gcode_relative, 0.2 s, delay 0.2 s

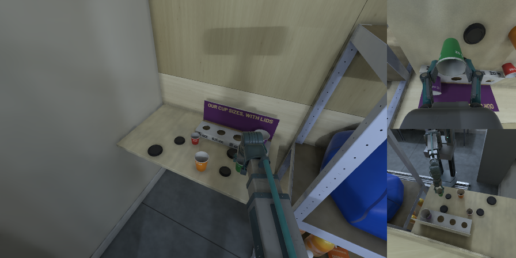R 621 234 115, 34 7 -94, -21 98 0, 57. Camera 30 208 783, 68 34 -65, 45 -89 0

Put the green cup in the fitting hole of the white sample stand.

G91 G1 X36.7 Y29.0 Z6.2 A0.0 B-0.2 C2.2 S56.7
